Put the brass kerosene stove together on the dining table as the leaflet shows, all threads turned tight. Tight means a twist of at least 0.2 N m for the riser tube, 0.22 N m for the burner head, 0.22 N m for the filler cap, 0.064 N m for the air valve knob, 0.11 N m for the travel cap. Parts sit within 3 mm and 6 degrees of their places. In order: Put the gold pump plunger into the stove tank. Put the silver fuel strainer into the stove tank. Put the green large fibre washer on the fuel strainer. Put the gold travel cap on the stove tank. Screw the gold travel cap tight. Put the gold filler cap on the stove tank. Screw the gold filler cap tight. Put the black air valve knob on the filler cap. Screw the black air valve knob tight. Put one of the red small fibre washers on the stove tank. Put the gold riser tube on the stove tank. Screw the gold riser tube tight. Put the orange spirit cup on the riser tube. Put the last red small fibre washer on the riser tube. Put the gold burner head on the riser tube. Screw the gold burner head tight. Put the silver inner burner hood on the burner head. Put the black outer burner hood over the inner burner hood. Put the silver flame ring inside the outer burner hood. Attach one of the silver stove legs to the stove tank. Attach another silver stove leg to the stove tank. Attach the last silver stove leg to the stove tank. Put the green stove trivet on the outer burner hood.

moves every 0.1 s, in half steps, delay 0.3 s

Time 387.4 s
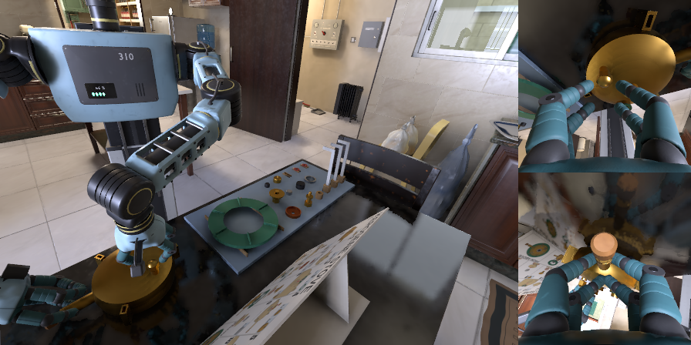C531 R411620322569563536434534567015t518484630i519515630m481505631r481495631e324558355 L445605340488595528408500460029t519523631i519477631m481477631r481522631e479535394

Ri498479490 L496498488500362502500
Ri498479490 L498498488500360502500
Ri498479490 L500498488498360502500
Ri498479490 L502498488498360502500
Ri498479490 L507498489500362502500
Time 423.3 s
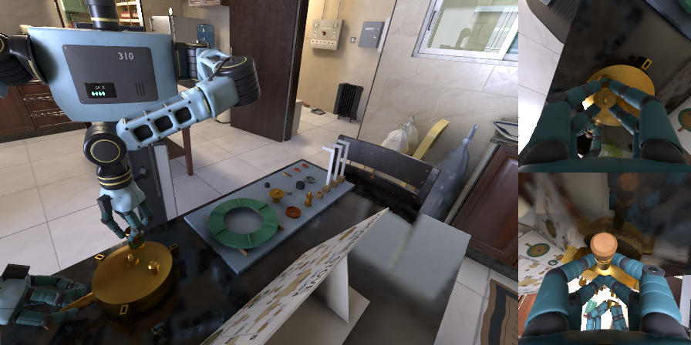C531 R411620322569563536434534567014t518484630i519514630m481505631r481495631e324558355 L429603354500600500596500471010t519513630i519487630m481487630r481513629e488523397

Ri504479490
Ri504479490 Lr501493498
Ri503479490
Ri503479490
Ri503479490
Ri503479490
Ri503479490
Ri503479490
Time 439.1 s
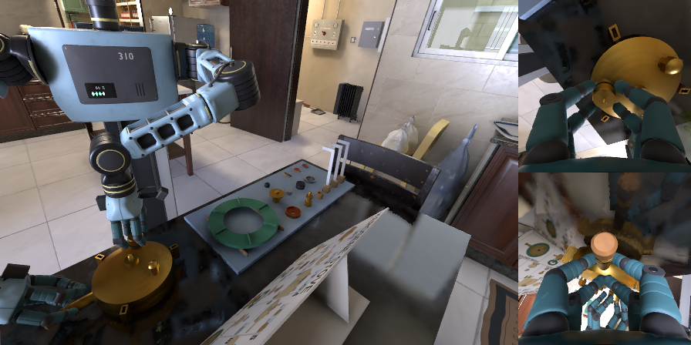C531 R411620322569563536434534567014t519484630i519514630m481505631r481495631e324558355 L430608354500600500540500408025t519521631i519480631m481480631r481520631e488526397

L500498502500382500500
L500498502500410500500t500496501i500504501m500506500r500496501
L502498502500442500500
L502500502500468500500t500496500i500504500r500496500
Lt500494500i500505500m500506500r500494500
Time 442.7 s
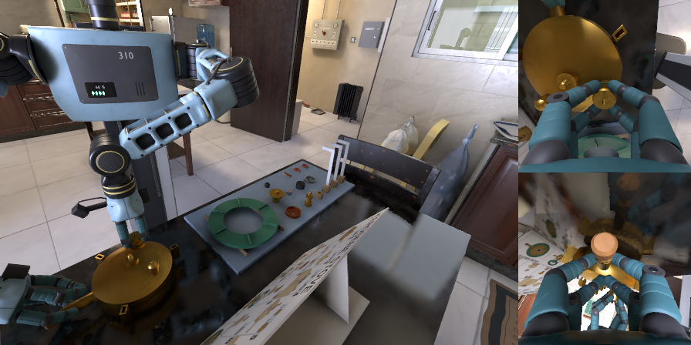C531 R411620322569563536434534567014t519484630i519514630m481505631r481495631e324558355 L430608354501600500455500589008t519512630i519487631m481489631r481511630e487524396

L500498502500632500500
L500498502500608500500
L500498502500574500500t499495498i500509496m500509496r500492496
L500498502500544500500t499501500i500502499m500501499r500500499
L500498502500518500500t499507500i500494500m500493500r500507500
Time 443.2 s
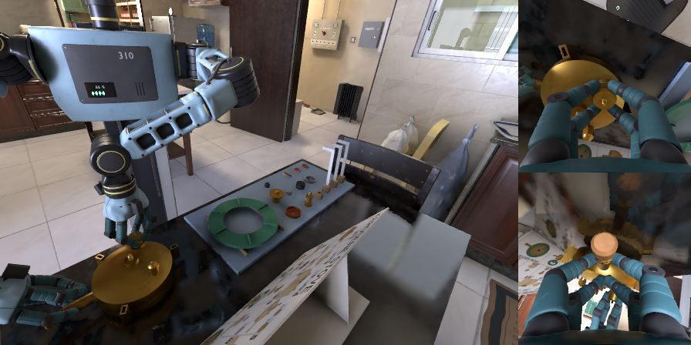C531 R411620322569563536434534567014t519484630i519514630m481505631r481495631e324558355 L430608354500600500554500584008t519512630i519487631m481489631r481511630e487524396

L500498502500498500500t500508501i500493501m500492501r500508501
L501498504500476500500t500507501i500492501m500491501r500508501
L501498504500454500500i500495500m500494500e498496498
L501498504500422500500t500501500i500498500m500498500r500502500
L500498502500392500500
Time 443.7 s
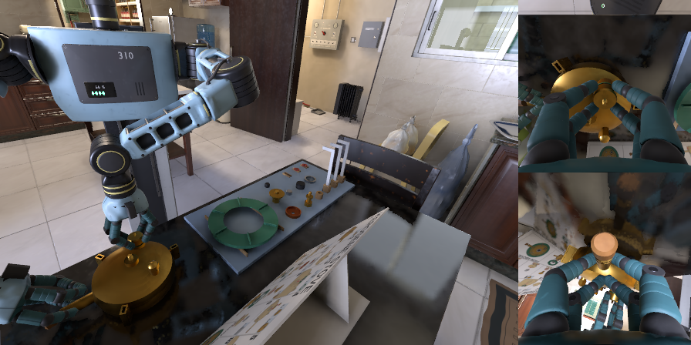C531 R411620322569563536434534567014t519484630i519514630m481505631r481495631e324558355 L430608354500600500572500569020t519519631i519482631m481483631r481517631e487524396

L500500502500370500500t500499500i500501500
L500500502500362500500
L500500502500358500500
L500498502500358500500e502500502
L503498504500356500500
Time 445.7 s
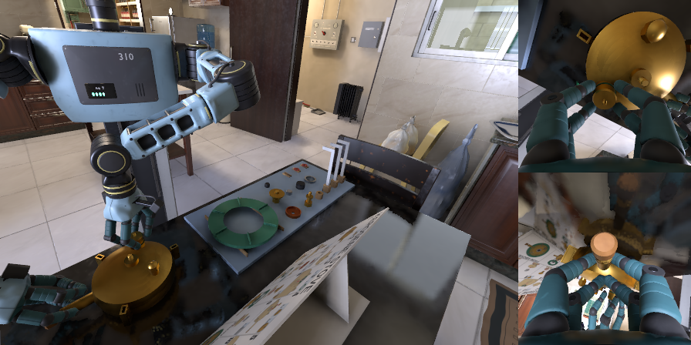C531 R411620322569563536434534567015t519484630i519514630m481505631r481495631e324558355 L430608354500600500488500401024t519520631i519480631m481480631r481520631e488526397

L500500502500430500500t500494500i500505500m500505500r500495500
L500498502500458500500m500505500
L500498502500478500500t500494500i500505500m500505500r500495500
Lt500499500i500505500m500505500r500495500
Li500501500m500506500r500495500
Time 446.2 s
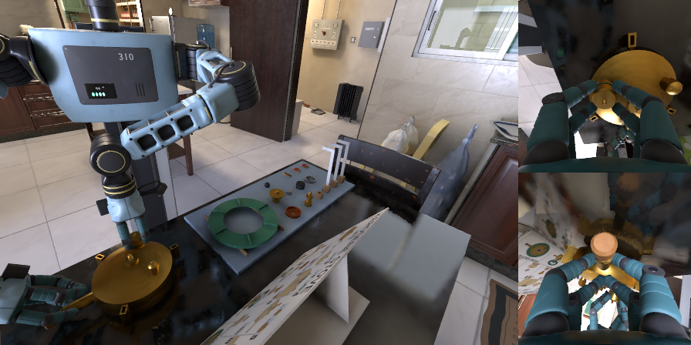C531 R411620322569563536434534567015t519484630i519514630m481505631r481495631e324558355 L430608354500600500561500421017t519516631i519483631m481483631r481518631e488526397

Lm500500499r500495500
Lt500494498i500504498m500504498r500497499
Lt500491497i500510496m500509496r500493497
L501500504500508500500i500511496m500511496r500492496
L501498504500528500500
L501498504500558500500
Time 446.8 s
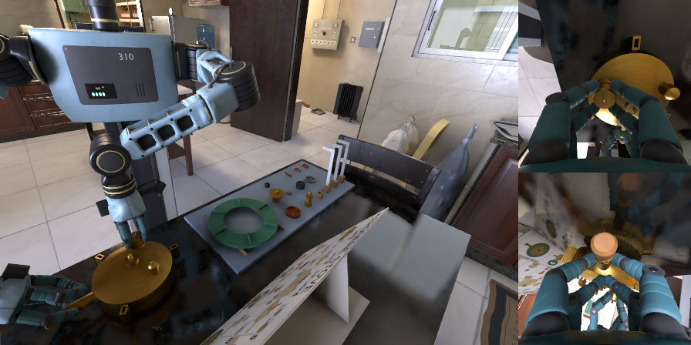C531 R411620322569563536434534567015t519484630i519514630m481505631r481495631e324558355 L430608354500600500566500425012t519514631i519485631m481486631r481513631e488526397

L500498502500594500500
L500498502500622500500r500492497
L500498502500638500500t499493497i500510496m500510496r500491496
L500498502500644500500t499492497i500511496m500511496r500489496e500492500
L500498502500646500500i500512495m500512495r500489495
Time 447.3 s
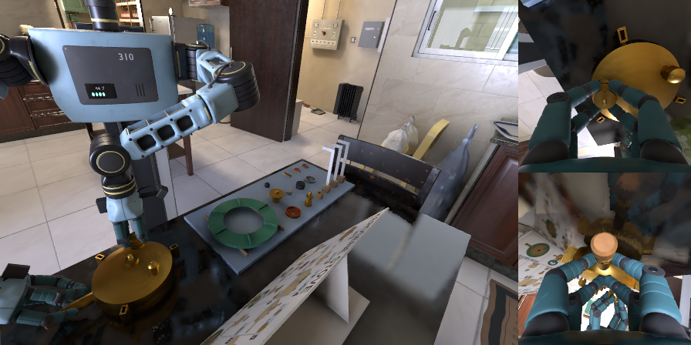C531 R411620322569563536434534567015t519484630i519514630m481505631r481495631e324558355 L430608354500600500533500406009t519512631i519487631m481488631r481512631e488526397

L500498502500646500500t499492497
L500498502500646502500
L502498502500646502500
L502498502500646502500
L500498502498640500500e500492500
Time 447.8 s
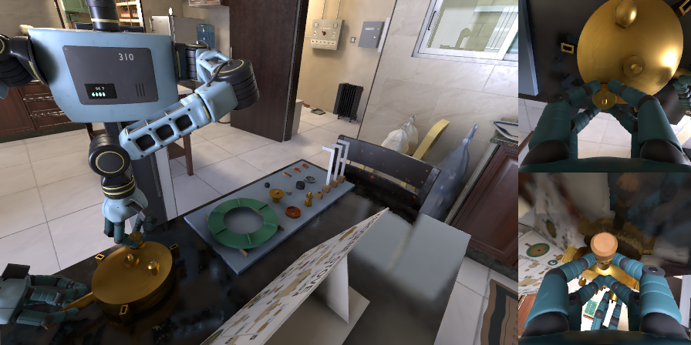C531 R411620322569563536434534567015t519484630i519514630m481505631r481495631e324558355 L430608354500600501435501424008t519511631i519487631m481488631r481511630e487525396

L500498502498618500500
L500498502500588500500
L500498502500552500500
Lt499494498i500509497m500509497r500492497
Ri501478489 Lt499495498r500493497
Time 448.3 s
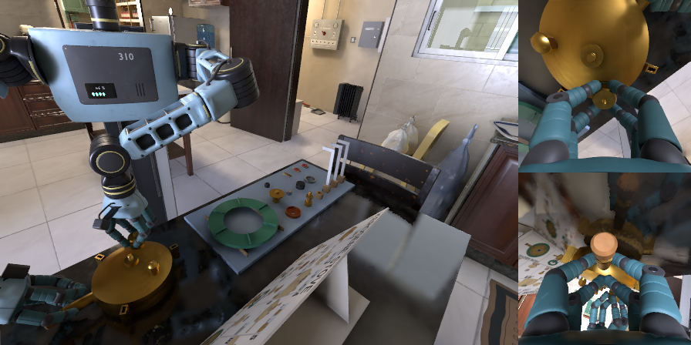C531 R411620322569563536434534567015t519484630i519514630m481505631r481495631e324558355 L430609354500600500401500512008t519511631i519487630m481488631r481512630e487524396

Ri501478489 Lt499494497i500510496m500510496r500491496
Ri501478489 Lt499493497i500512495m500511495r500490496
Ri501478489 L500498502500502500500t499492497i500513495m500513494r500488495
Ri501478489 L500498502500512500500t499490496i500516493m500516493r500485493
Ri501478489 L500498502500526500500i500517493
Ri501478489 L500498502500538500500m500516493
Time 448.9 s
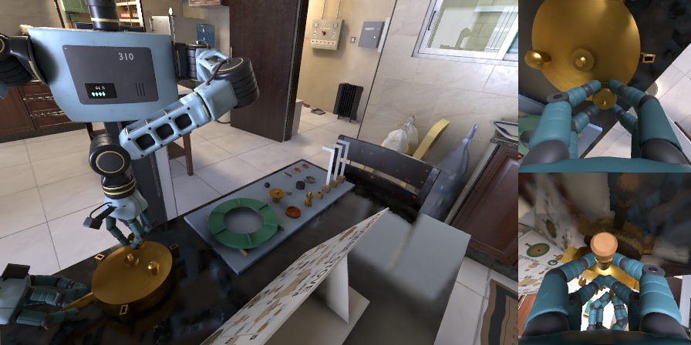C531 R411620322569563536434534567015t519484630i519514630m481505631r481495631e324558355 L430609354500600500404500527008t519511630i519487631m481488631r481512630e487524396

Ri501478489 L500498502500544500500t499490496r500485493
Ri501478489 L500498502500548500500
Ri501478489 L500498502500548500500
Ri501478489 L500498502500548500500
Ri501478489 L500498502500546502500
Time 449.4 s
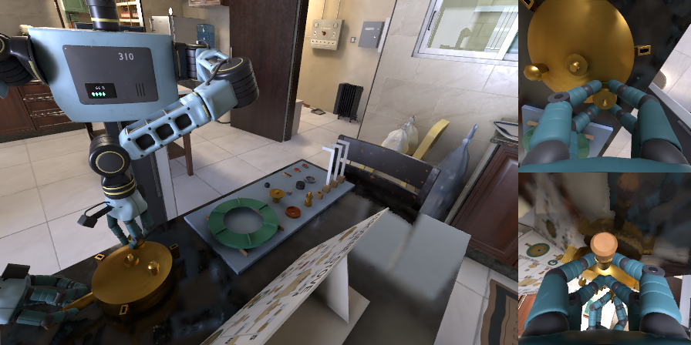C531 R411620322569563536434534567015t519484630i519514630m481505631r481495631e324558355 L430609354501600500412500547006t519511630i519488631m481489630r481512630e487524396

Ri501478489 L500498502500546502500
Ri501478489 L500498502500548500500
Ri502478489 L500498502500548500500
Ri502478489 L500498502500548500500
Ri502478489 L500498502500548500500
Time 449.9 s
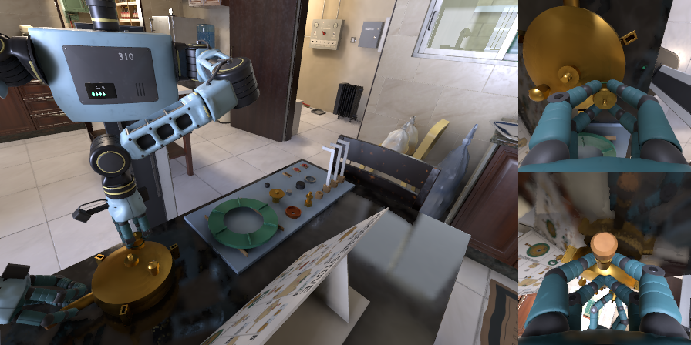C531 R411620322569563536434534567015t519484630i519514630m481505631r481495631e324558355 L430609354500600500433500574006t520510630i519488631m481490630r481512630e487524396

Ri502478489 L498498502500548500500
Ri502478489 L499498504500542500500
Ri502478489 L499498504500532500500
Ri502478489 L499496504500522500500
Ri502478489 L499496504500518500500
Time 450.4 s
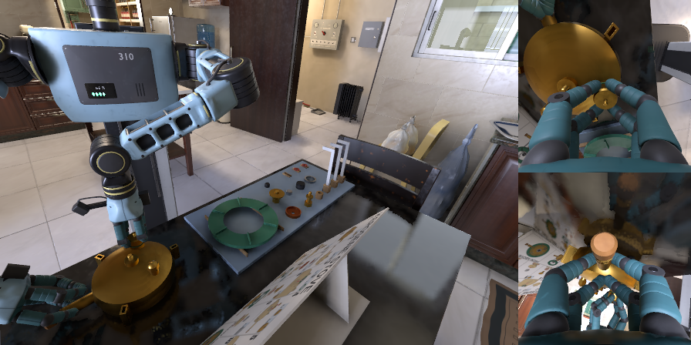C531 R411620322569563536434534567015t519484630i519514630m481505631r481495631e324558355 L430609354500600500462500592003t521508630i519488631m481492630r481511630e487524396

Ri502478489 L499496504500518500500
Ri502478489 L499496504500518500500
Ri502478489 L499496504500518500500
Ri502478489 L499496504500516500500
Ri502478489 L499496504500516500500
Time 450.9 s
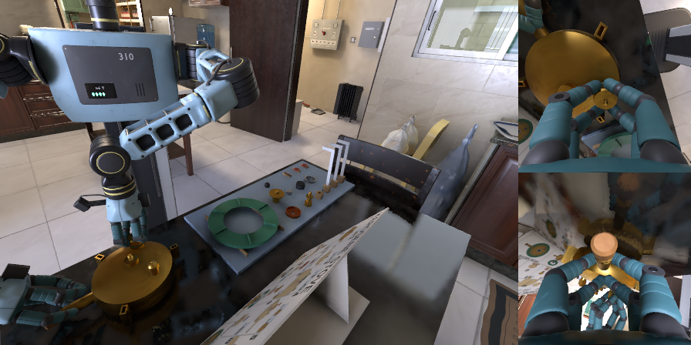C531 R411620322569563536434534567015t519484630i519514630m481505631r481495631e324558355 L430609354501600500476500597001t522506629i519488631m481493629r481511630e487524396

Ri502478489 L499496504500518500500
Ri502478489 L499496504500518500500
Ri502478489 L499496504500518500500
Ri502478489 L501498504500498500500
Ri502478489
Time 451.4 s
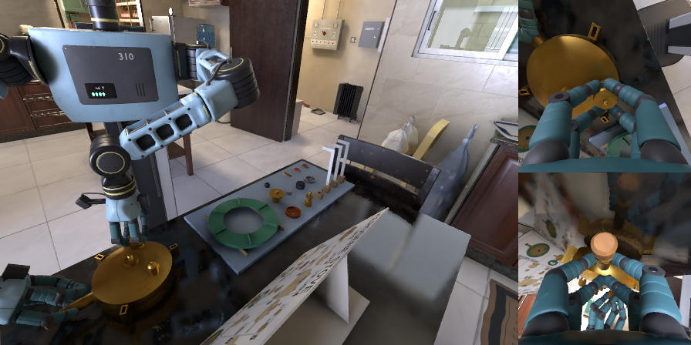C531 R411620322569563536434534567015t519484630i519514630m481505631r481495631e324558355 L430609354501600500487500599002t522506629i519488631m481494629r481511630e487524396

Ri502478489
Ri502478489
Ri502478489
Ri502478489 L501498504500498500500t497495497i500516492
Ri502478489 L501498504500488500500t497498499i500510495m500504497r500491496
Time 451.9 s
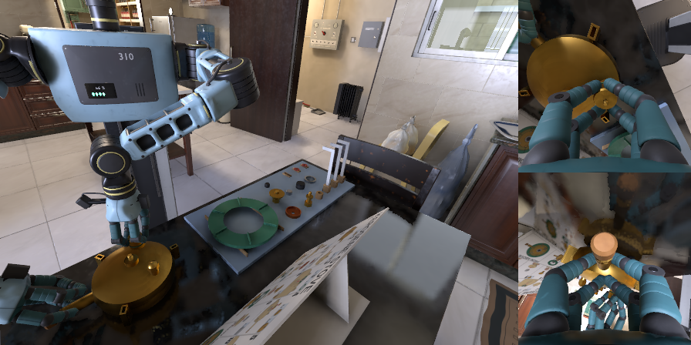C531 R411620322569563536434534567015t519484630i519514630m481505631r481495631e324558355 L430609354500600500487500599002t522506629i519488631m481494629r481511630e487524396

Ri502478489 L501498504500476500500t497506500i500500498m500494500r500501499
Ri502478489 L501498504500478500500t497512502i500493500m500487502r500508501
Ri502478489 L500496502t497513502i500492501m500486502r500510502
Ri502478489 Lt498511502i500492501m500487502r500510502
Ri502478489 Lt499506501i500494501m500493501
Ri502478489 Lt499501500i500498500m500498500r500502500
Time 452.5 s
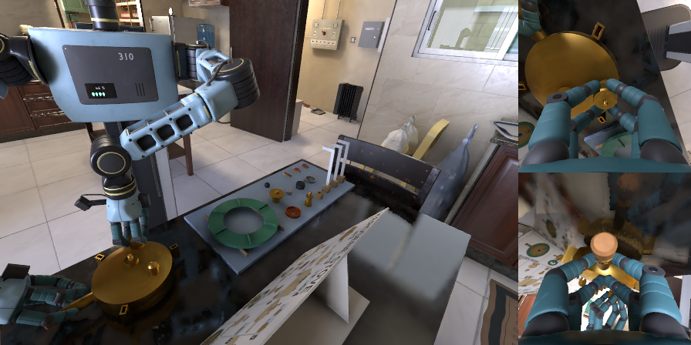C531 R411620322569563536434534567015t519484630i519514630m481505631r481495631e324558355 L430609354500600500478500597009t521512630i519486630m481489629r481512630e487525396

Ri502478489 Lm500501500r500499500
Ri502478489 L501492504t500498500i500501500
Ri502478489 L501480504
Ri502478489 L511458507500496500500t500504500i500496500m500496500r500504500
Ri502478489 L528436510500490500500i500496500m500496500
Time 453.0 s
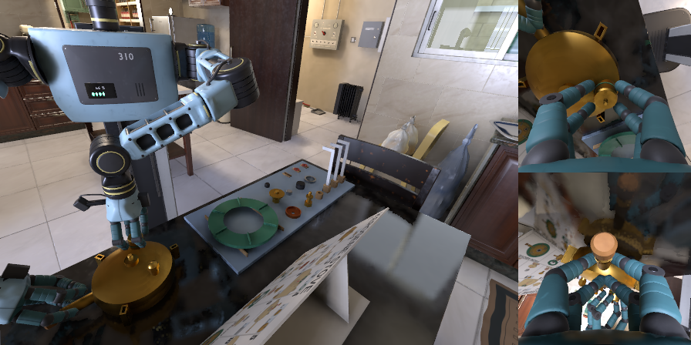C531 R411620322569563536434534567015t519484630i519514630m481505631r481495631e324558355 L430608354500600500476500597026t518521631i519479631m481479631r481521631e487524396

Ri502478489 L556430525498470500500
Ri502478489 L592444540498442502500
Ri502478489 L617466554498420502500
Ri502478489 L624486562499408504500
Ri502478489 L616498565501404504500e582492598
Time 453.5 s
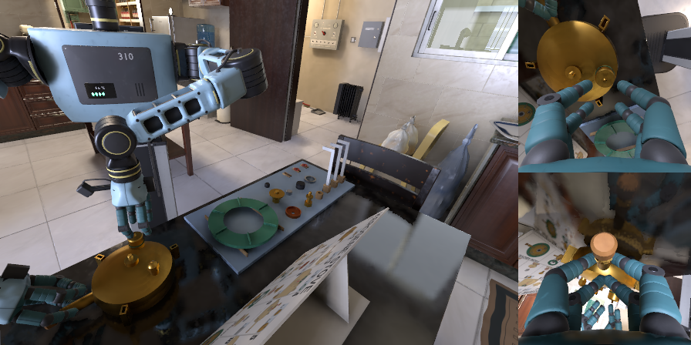C531 R411620322569563536434534567015t519484630i519514630m481505631r481495631e324558355 L436598356500600499466501594033t518525631i519476631m481476631r481524631e492519399

Ri502478489 L608506564501402506500e570496599
Ri502478489 L600508565501400506500
Ri502478489 L592510564501400506500
Ri502478489 L586512567503400506500
Ri502478489 L582514567503402506500
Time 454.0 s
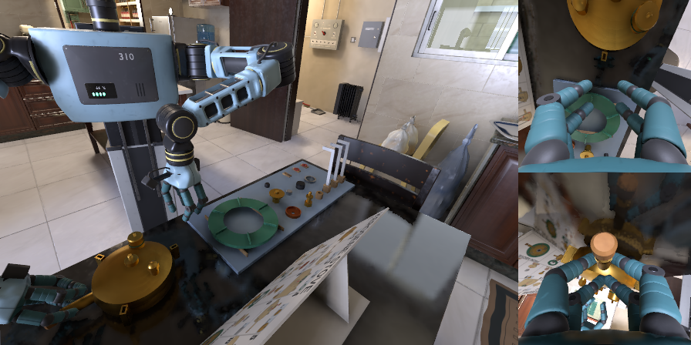C531 R411620322569563536434534567015t519484630i519514630m481505631r481495631e324558355 L460596368497600497415499553033t518525631i519475631m481475631r481524631e511516419

Ri502478489 L578514570503402508500
Ri502478489 L575514572503402508500
Ri502478489 L569514575503402508500
Ri502478489 L565512578505404507500
Ri502478489 L562512580505404507500
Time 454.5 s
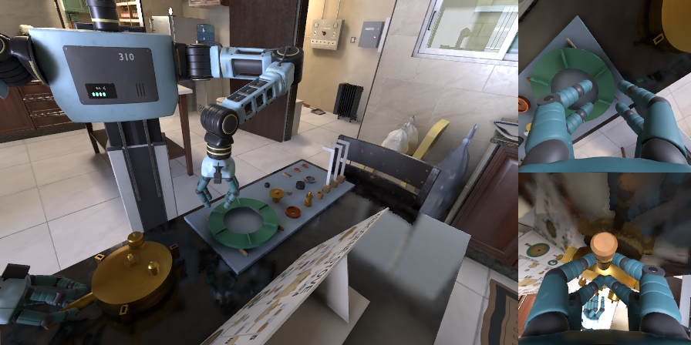C531 R411620322569563536434534567015t519484630i519514630m481505631r481495631e324558355 L478598382495600495402494483033t518525631i519475631m481475631r481524631e521519443

Ri502478489 L558514583505404509500
Ri502478489 L554514585505404509500
Ri502478489 L553514590505404509500
Ri502478489 L551516592508404511500
Ri502478489 L550516596508404511500e443516613
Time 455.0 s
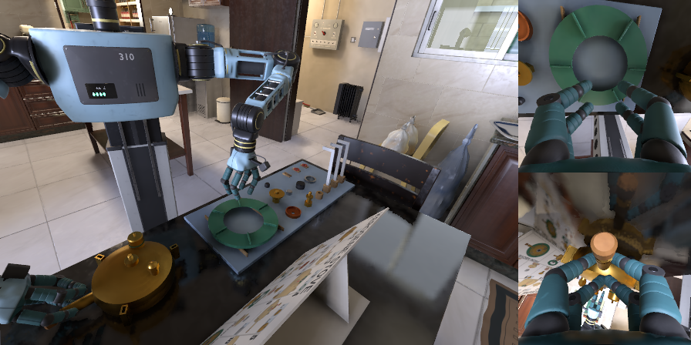C531 R411620322569563536434534567015t519484630i519514630m481505631r481495631e324558355 L491601398492599493438489423033t518525631i519475631m481475631r481524631e521523469

Ri502478489 L546520601508404511500e433518610
Ri502478489 L545522607508404511500e422518606
Ri503478489 L544528613508404513500e415512599
Ri503478489 L543534621508404513500e407508590
Ri503478489 L539546620508412513500e415504572
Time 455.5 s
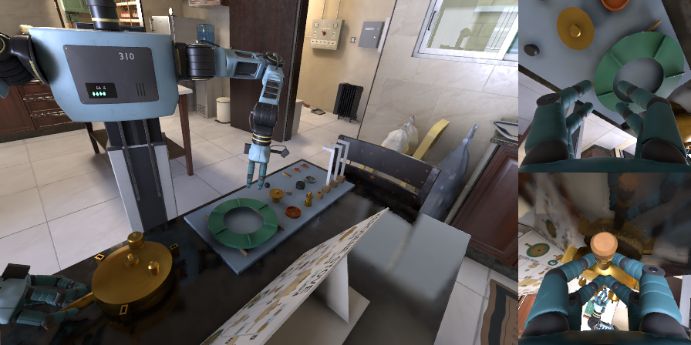C531 R411620322569563536434534567015t519484630i519514630m481505631r481495631e324558355 L502605418489599490504491401033t518525631i519475631m481475631r481524631e510526494

Ri503478489 L532560611508428511500e436498549
Ri503478489 L523562582507450507500e463504525
Ri503478489 L513556551
Ri503478489 L505540523
Ri503478489
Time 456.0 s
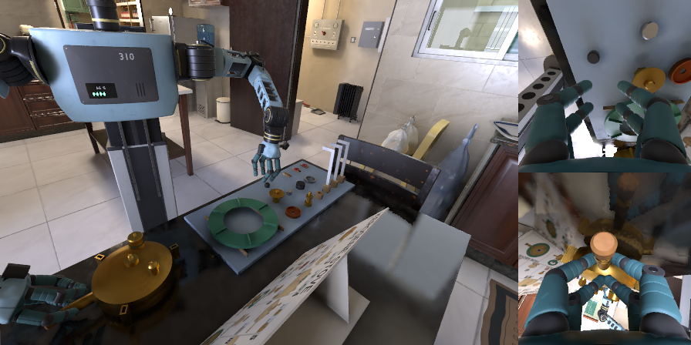C531 R411620322569563536434534567015t519484630i519514630m481505631r481495631e324558355 L510614442487598488563499422033t518525631i519475631m481475631r481524631e492528512

Ri503478489
Ri503478489
Ri503478489
Ri503478489 L500500500
Ri503478489
Ri503478489
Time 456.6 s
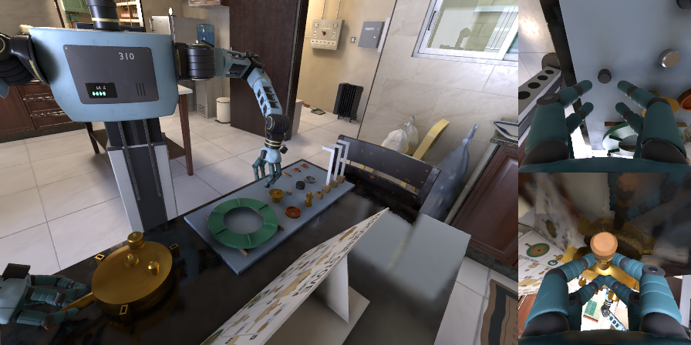C531 R411620322569563536434534567015t519484630i519514630m481505631r481495631e324558355 L511621446487598488569501427033t518525631i519475631m481475631r481524631e491529513

Ri503478489
Ri503478489
Ri503478489
Ri503478489
Ri503478489
Ri503478489
Ri503478489
Ri503478489
Ri503478489
Ri503478489 L498500500
Ri503478489
Ri503478489
Ri503478489
Ri503478489
Ri503478489
Ri503478489
Ri503478489 L498502502
Ri503478489 L496506503500498498500
Ri503478489 L496516503
Ri503478489 L496526503e520490487
